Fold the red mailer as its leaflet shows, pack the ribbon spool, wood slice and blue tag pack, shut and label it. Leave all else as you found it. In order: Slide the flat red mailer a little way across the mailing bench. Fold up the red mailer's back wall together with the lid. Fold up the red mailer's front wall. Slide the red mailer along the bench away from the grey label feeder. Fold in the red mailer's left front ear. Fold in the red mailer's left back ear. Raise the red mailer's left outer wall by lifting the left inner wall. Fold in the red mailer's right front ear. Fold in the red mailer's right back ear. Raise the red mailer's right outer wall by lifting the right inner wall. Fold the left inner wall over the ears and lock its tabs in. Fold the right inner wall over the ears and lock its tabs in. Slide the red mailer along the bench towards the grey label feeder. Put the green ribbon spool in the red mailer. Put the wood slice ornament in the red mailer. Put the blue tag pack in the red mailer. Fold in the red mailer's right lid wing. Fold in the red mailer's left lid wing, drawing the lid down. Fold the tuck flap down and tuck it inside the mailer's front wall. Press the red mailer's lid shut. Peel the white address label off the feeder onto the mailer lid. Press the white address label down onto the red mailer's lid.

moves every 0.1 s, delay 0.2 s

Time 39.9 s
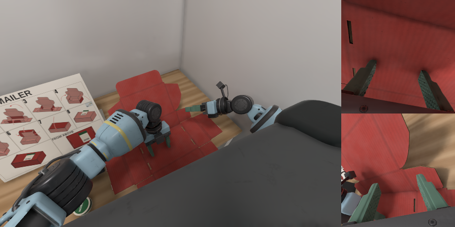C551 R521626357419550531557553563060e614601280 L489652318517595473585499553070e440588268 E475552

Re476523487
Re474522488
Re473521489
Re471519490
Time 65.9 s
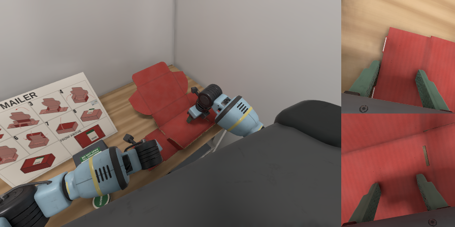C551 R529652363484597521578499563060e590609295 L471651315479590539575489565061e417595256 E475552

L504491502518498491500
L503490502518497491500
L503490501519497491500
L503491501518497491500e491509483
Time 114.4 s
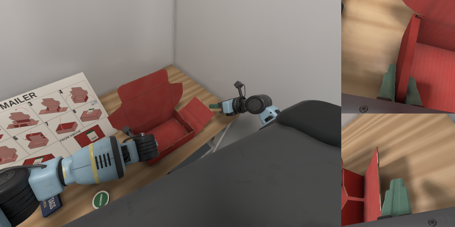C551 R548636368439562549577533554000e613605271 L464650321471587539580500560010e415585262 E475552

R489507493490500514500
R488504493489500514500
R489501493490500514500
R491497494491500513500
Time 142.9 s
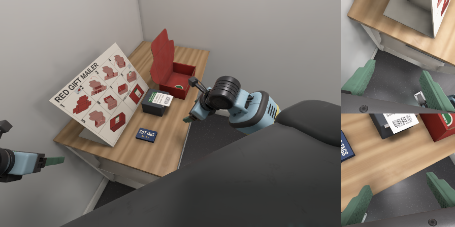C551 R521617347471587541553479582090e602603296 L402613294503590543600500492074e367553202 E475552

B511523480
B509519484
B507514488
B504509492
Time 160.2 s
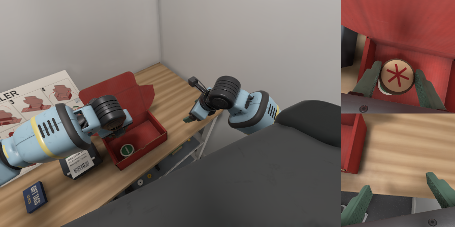C551 R521617346471587541553479582090e601603295 L446627328477593530580500561055e401571261 E475552

L500529505502500501500e508511499
L499522502e504507499
L499517501
L499515500
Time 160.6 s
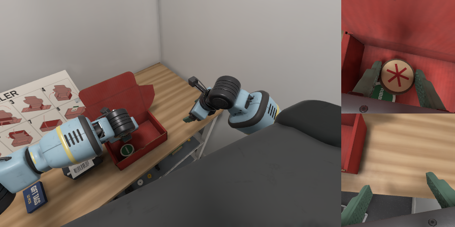C551 R521617346471587541553479582090e601603295 L447642332474591534579500561055e406578261 E475552

L499514501
L500515501
L500513501
L500508500
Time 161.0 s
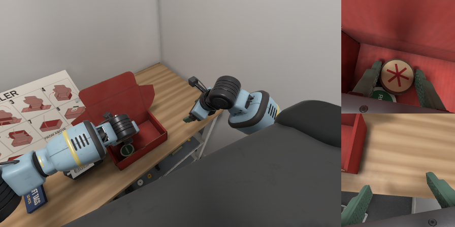C551 R521617346471587541553479582090e601603295 L447648332474591534579500561055e407581260 E475552

hold
hold
hold
L500507499499500500509
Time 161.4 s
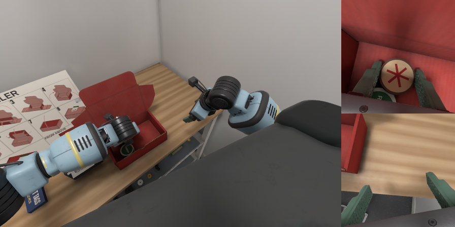C551 R521617347471587541553479582090e601603295 L447649332474590534579500561055e408582260 E475552

L500507498
L500505498499500500509
hold
L500500499500500500500
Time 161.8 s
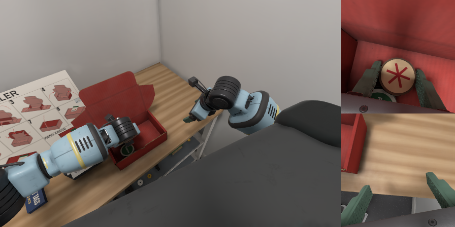C551 R521617346471587541553479582090e601603295 L447650332474591534580500561056e409582260 E475552

hold
L500500500
hold
L500500500500500500510
hold
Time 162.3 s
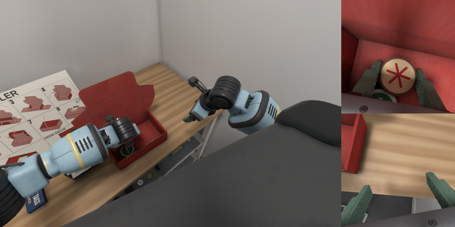C551 R521617346471587541553479582090e601603295 L447651331474591534579500561055e409583260 E475552

hold
hold
L500496500
L502478498
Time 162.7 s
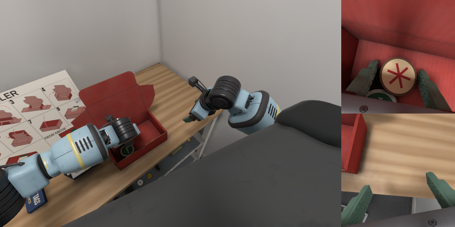C551 R521617346471587541553479582090e601603295 L447651331474591534579500561065e409583260 E475552

L503458497499500499500e489480504
L502452495e487476505
L499456493e487479503
L495467490e487485498
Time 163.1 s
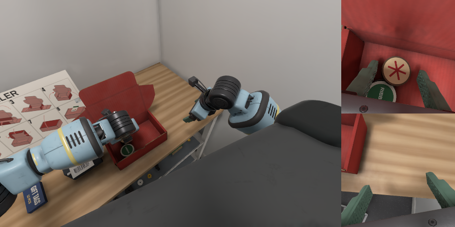C551 R521617347471587541553479582090e601603295 L448636330475591533580500560065e405576261 E475552

L489475488499499500500
L484484483499499499500
L478492478498499499522
L470498472498499499500
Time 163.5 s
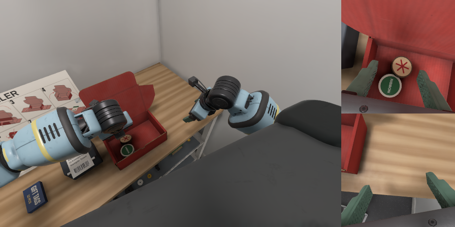C551 R521617347471587541553479582090e601603295 L444624325476591532579500561065e398571258 E475552

L464502467498499498500e466497467
L462504464498499498500e465495462
L461503463498499499500e467495459
L461503463498499499500e470494456
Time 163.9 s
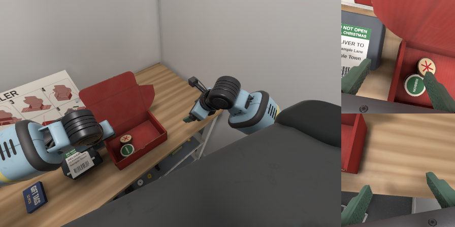C551 R521617346471587541553479582090e601603295 L431624313477593530578499562087e388570249 E475552

L460504464497498498500e473492454
L461503464
L462504464498499498500
L461504463498498498500
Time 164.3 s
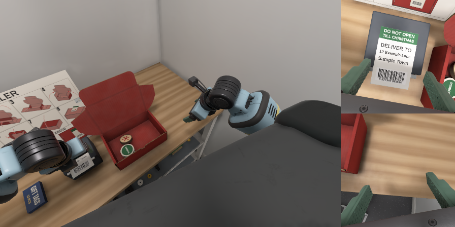C551 R521617346471587541553479582090e601603295 L414625297478594527577500564087e374567230 E475552

L460503464497498499500
L461504464497499499500
L462504465498499498500
L467507470
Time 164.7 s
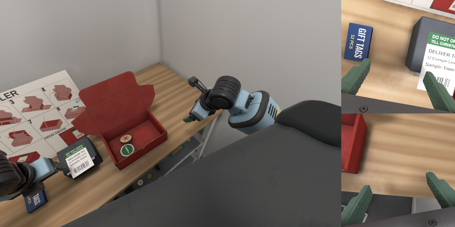C551 R521617346471587541553479582090e601603295 L395627279480595523576500565087e366561202 E475552

L471510476498499499500
L476516486498499499500e500493485
L480521494499499499500
L484529501499499499500
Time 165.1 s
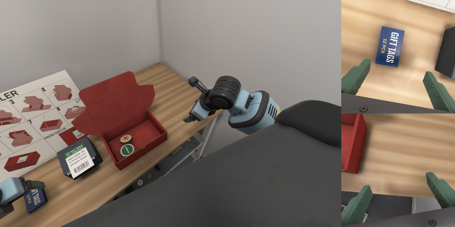C551 R521617346471587541553479582090e601603295 L384630269482596521575500566087e366557189 E475552

L487534505498499499500
L493523505
hold
hold
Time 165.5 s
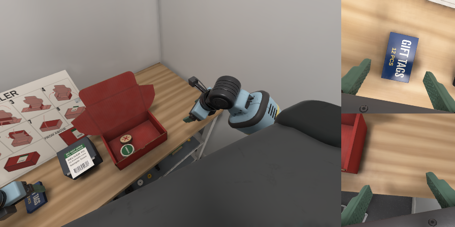C551 R521617346471587541553479582090e601603295 L377643269483597519574500567087e366559190 E475552

L500499500
L499501502
L495506507
L493511510
